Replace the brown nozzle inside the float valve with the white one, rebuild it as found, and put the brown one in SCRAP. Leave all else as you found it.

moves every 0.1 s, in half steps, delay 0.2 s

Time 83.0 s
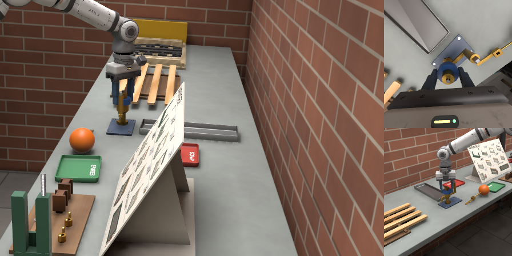C519 R453636696500600499427499431050e384545644

R500504502502614498500
R500504502502614498500
R500506502502616498500
R500506502500590498500
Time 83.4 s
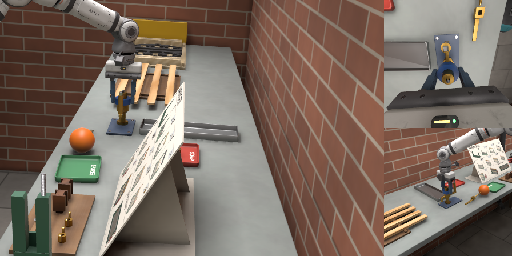C519 R453636696499600500400499507050e384545644

R500506502500546500500
hold
hold
R500504500500500500510
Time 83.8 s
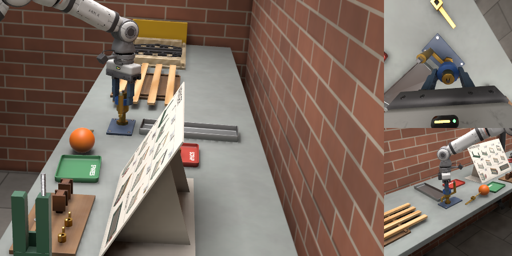C519 R453636696500600500422500563050e384545644

R500504500500500500509
hold
hold
R500502500500492500500
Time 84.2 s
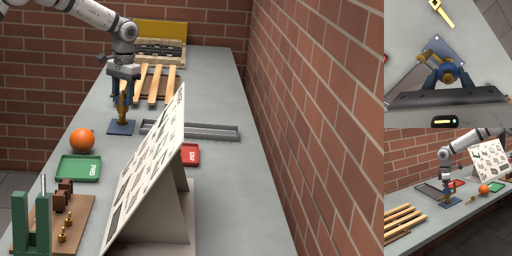C519 R453636696500600500423500564056e384545643

R500502500500454500500
R500502500498412500500
R500502500498390500500
R500502502500386500500
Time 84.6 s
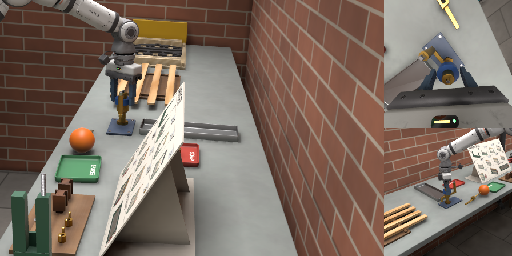C519 R453637696500600500411499546059e384545644

R500502500500386500500
R500502500500384500500
R498500500500384500500
R500500500500386500500
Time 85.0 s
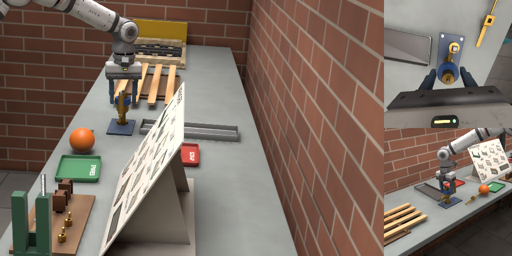C519 R453637696500600500406500467059e384545644

R500502500498386500500
R500502500498386500500
R500502500500386500500
R500500500500386500500
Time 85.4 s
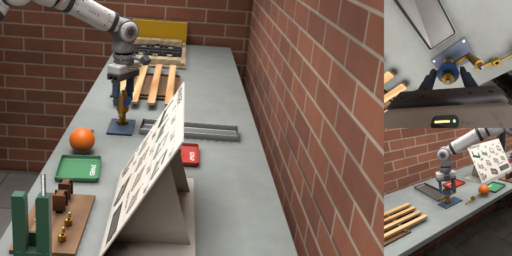C519 R453636696500600500460500408059e384545644

R500502500500384500500
R498502500498384500500
R500502500498386500500
R500502500498386500500
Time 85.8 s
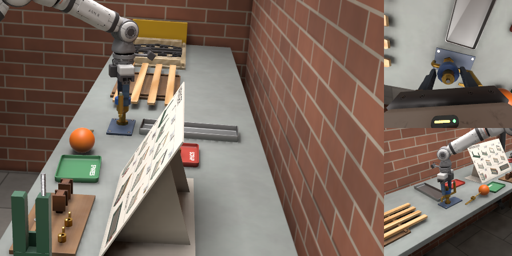C519 R453636696500600500541500409059e384545644

R500502500500386500500
R498502500500384500500
R500500500500384500500
R500500500498386500500
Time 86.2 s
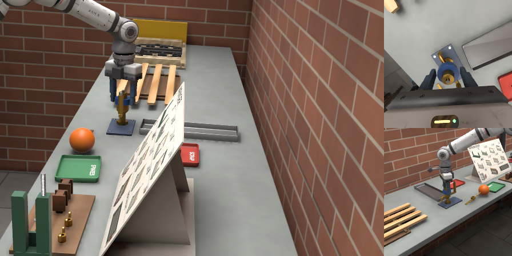C519 R453636696500600500594500467059e384545644

R500502500498386500500
R500502500500386500500
R500502500500386500500
R500502498500386500500
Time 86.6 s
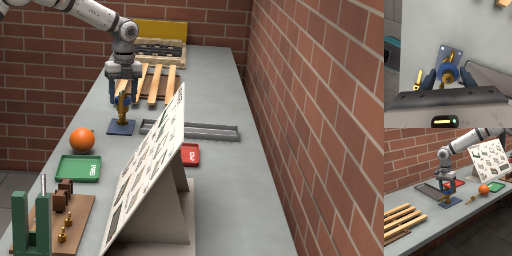C519 R453636696500600500588500547059e384545644

R498502500498384500500
R500502500498384500500
R500502500500386500500
R500502500500394500500
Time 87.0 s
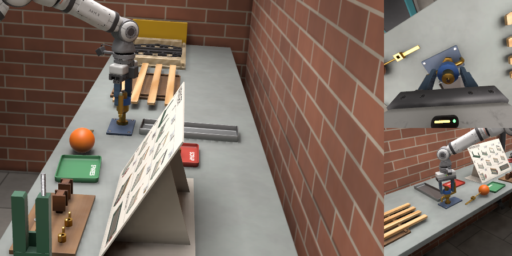C519 R453636696500600500525500597059e384545644

R500500500500430500500
hold
R500502500
hold
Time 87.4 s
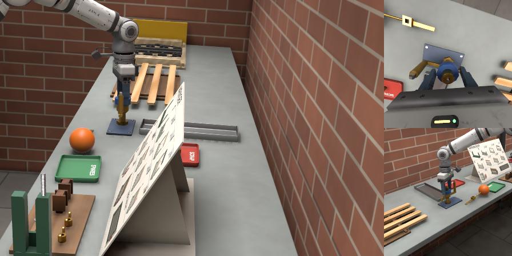C519 R453636696500600500465500594059e384545644

R500502500500500500460
R500502500500500500460
R500502500500500500460
hold
R498502500500500500460
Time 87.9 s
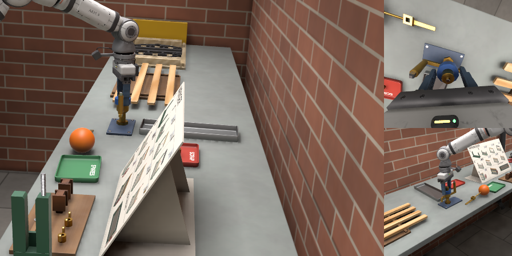C519 R453636696500600500465500594054e384545644

R498502500500500500490
R498502500500524500490
R498502500500568500490
R498502500502602500500
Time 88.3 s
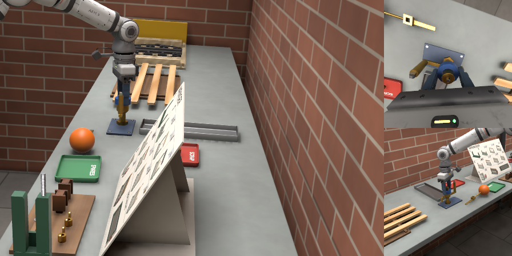C519 R453636696500600500466500594049e384545644

R498502500502614500500
R498502500502616498500
R498504500502616498500
R498504502502616498500
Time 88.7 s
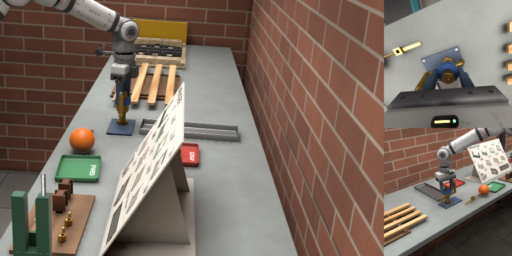C519 R453636696500600500535500594049e384545644

R500504502502614498500
R500504502502614498500
R500504502502616498500
R500504502502616498500
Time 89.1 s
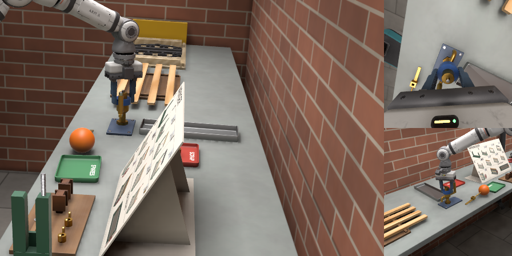C519 R453636696499600500592501538049e384545644

R500504502502614498500
R500504502500614498500
R500504502500616498500
R500504502500616498500
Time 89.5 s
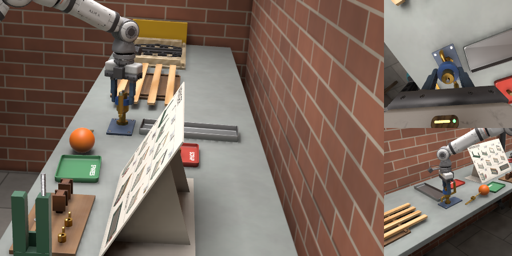C519 R453636696499600500591501458049e384545644

R500504502500614498500
R500504500500614498500
R500504500500614498500
R500504500500616498500
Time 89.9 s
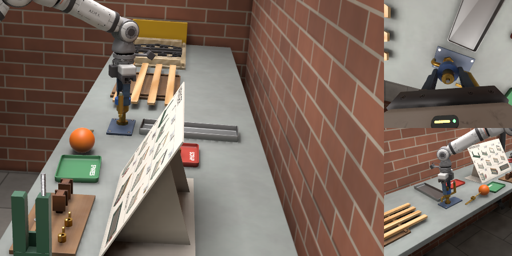C519 R453636696499600500531500405049e384545644

R500504500500616498500
R500506500500614498500
R500506500500614498500
R500506500500616498500
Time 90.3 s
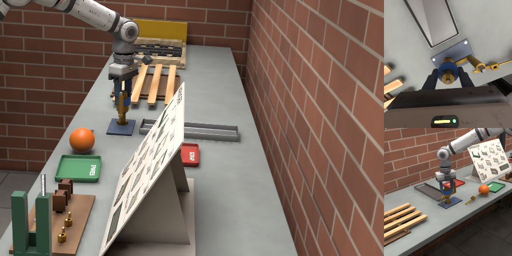C519 R453636696499600500451500413049e384545644

R500506500500616498500
R500506500500614498500
R500506500500614498500
R500506500500614498500
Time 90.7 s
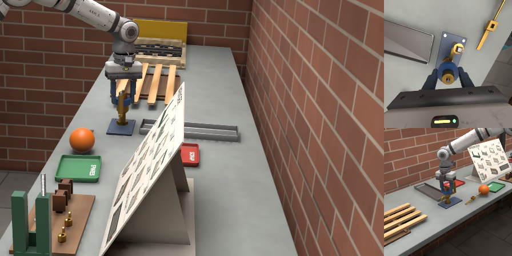C519 R453636696499600500403499476049e384545644

R500506500500616498500
R500506500500590498500
R500506500500546498500
hold
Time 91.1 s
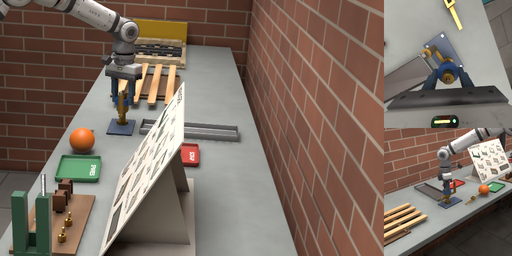C519 R453636696499600500416499554049e384545644

R498506500500502498500
hold
hold
R498506500500498498510
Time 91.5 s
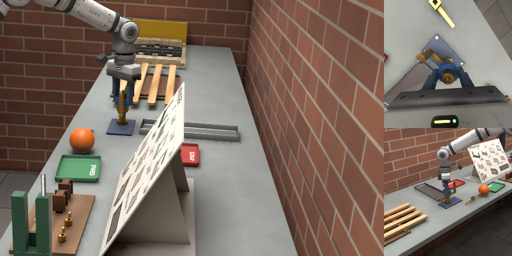C519 R453636696499600500423499563049e384545644

hold
hold
hold
R502500500500476500500
R502500500500432500500
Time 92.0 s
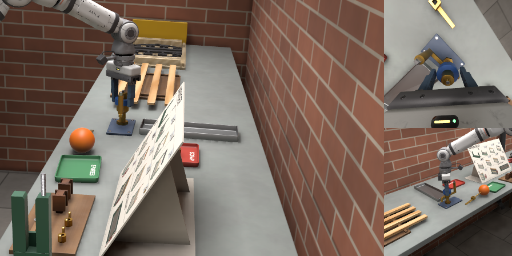C519 R453637696500600500422500563059e384545644

R500502500500398500500
R498502500498386500500
R500502500498386500500
R500502500500386500500
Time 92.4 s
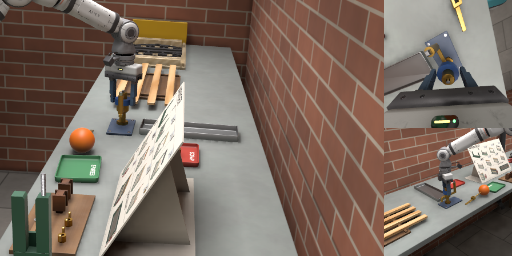C519 R453637696500600500404500527059e384545644

R500502498500386500500
R500500500500386500500
R500500500500384500500
R500502500498384500500
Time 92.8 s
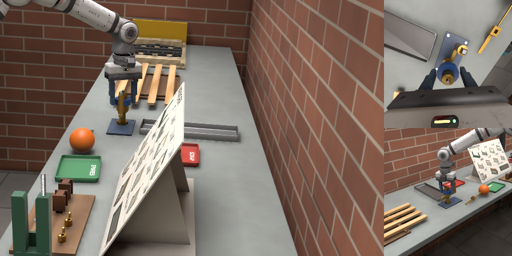C519 R453637696500600500415500448059e384545644

R500502500498386500500
R500502502498386500500
R500502500500386500500
R498502498500386500500
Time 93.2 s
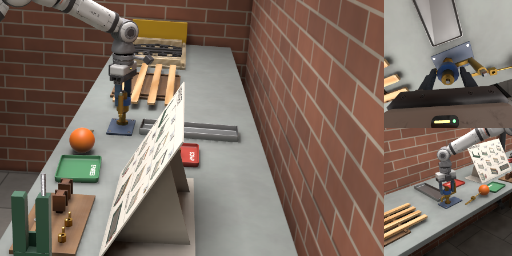C519 R453637696500600500480500402059e384545644

R498502498500386500500
R500502500498384500500
R500500500498384500500
R500500502498386500500
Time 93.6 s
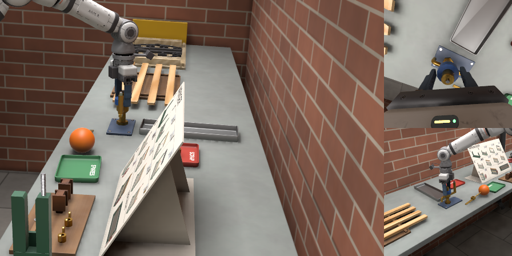C519 R453637696500600500558500419059e384545643

R500502500500386500500
R500502500500386500500
R500502500498386500500
R500500500498384500500
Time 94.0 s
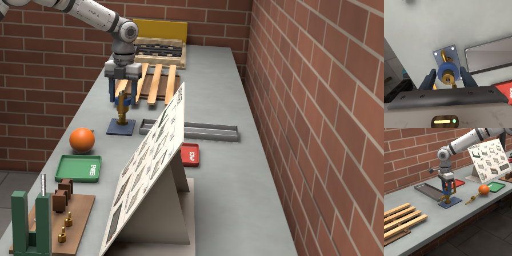C519 R453637696500600500599500488059e384545644

R500502500500384500500
R500502500500386500500
R498502500500386500500
R498502500498386500500
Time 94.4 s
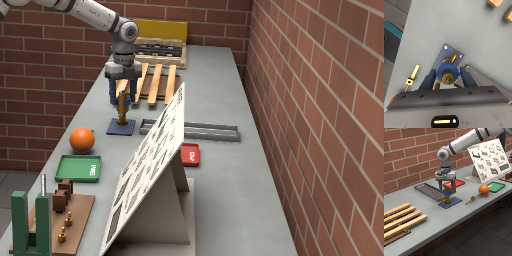C519 R453636696500600500576500565059e384545644

R500502500498386500500
R500502500500384500500
R500502500500410500500
R500502498500454500500
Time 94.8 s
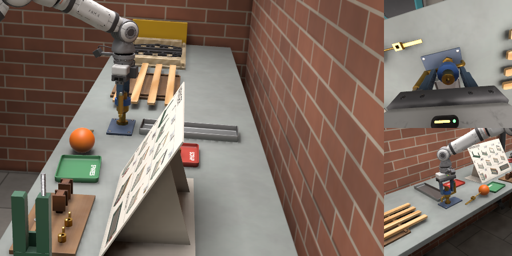C519 R453636696500600500505500600059e384545644

hold
R500502500
hold
R500502500500500500460
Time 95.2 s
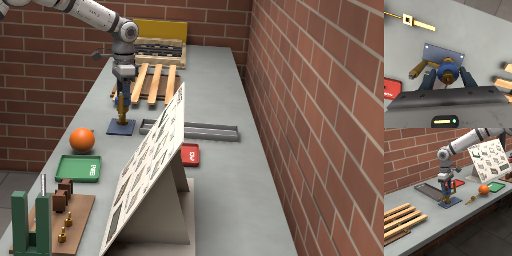C519 R453637696500600500464500593059e384545644

R500502500500500500460
R500502500500500500460
R500500500500500500460
R500502500500500500460
R500502500500500500490
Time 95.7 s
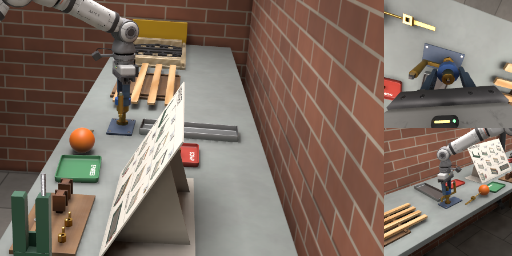C519 R453637696500600500464500593050e384545644

R500502500500524500490
R500502500500566500490
R500502500500598500500
R500502500500610500500
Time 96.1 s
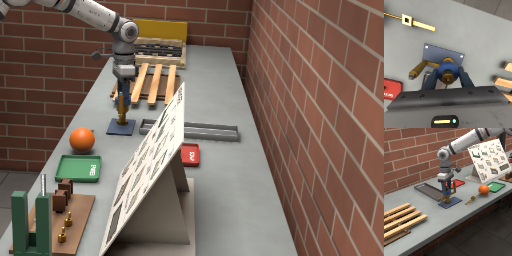C519 R453637696500600500470500595049e384545644

R500502500502612498500
R500502500502612498500
R500502500502612498500
R500502500502612498500
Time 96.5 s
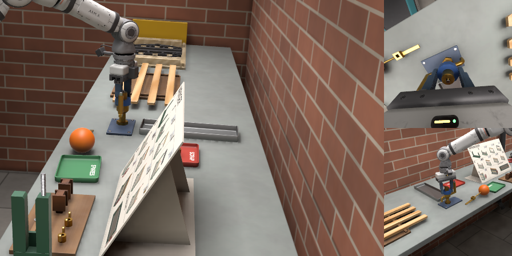C519 R453637696500600500542500591049e384545644

R500502500502612498500
R500502500502612498500
R500502500502612498500
R500502500502612498500
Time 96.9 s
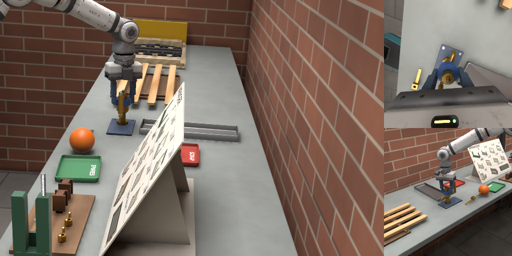C519 R453637696499600500594501533049e384545644

R500502500500612498500
R500502500500612498500
R500502500500612498500
R500502500500612498500
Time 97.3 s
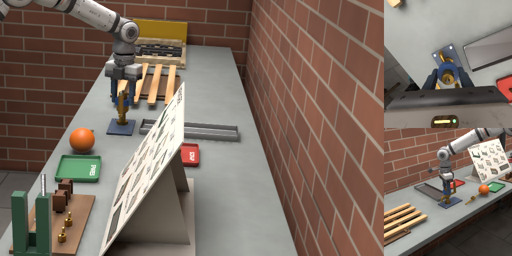C519 R453637696499600500589501455049e384545644

R500502500500612498500
R500502500500612498500
R500502500500610498500
R500502500500610498500
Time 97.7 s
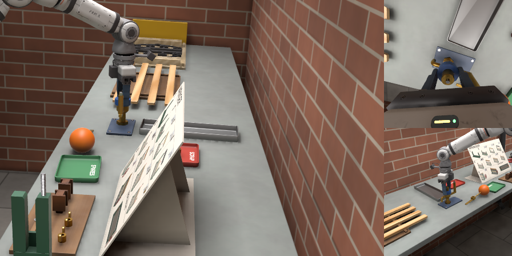C519 R453637696499600500530501404049e384545644

R500502500500612498500
R500502500500612498500
R500502500500612498500
R500502500500612500500
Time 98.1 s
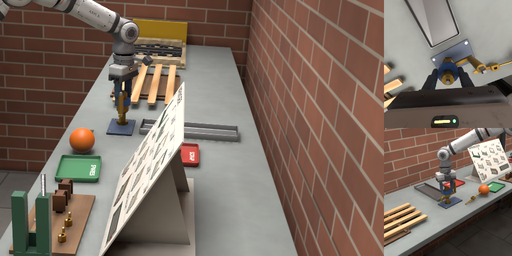C519 R453637696499600501452500412049e384545644

R500502500500602500500
R500502500500584500500
R500502500500566500500
R500502500500552500500
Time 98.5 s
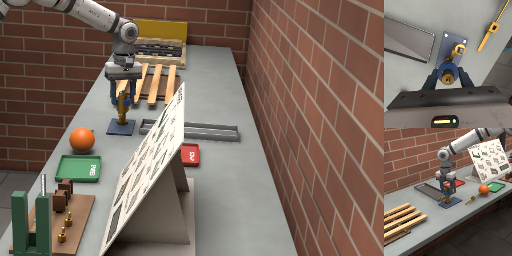C519 R453637696500600500404500471049e384545644

R500502500500536500500
hold
hold
R500502500500506500500
